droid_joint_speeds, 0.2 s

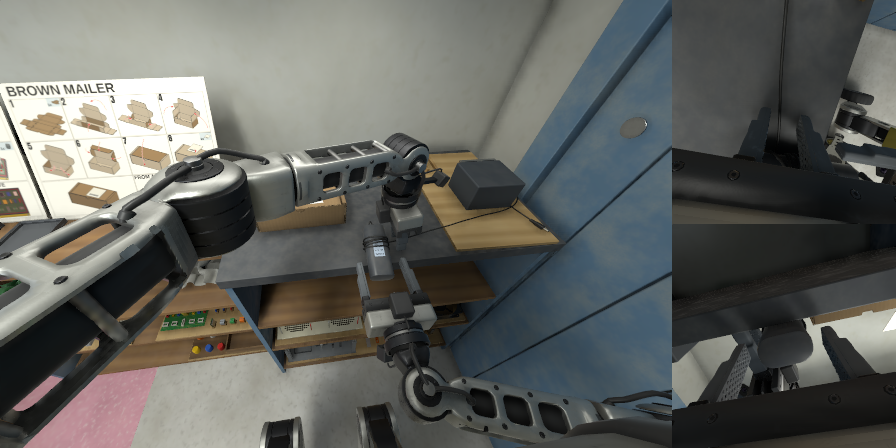R joints 1 41 -67 124 -75 -71 -86, 367 -135 839, 100 0 0, 0 100 0, 78. L joints 81 -21 -94 47 -92 76 -22, 441 -193 834, 0 -15 -99, -100 0 0, 30. Torso joints 360. Base. Camera 119 -10 1234, 69 -9 -72, -13 -99 0

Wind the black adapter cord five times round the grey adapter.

[0.01, 0.00, 0.01, 0.00, 0.00, 0.00, 0.00, 0.65, 0.15, 0.04, 0.09, 0.11, 0.06, 0.12, 0.06, 0.66, 0.000, 0.000, 0.000, 0.00]
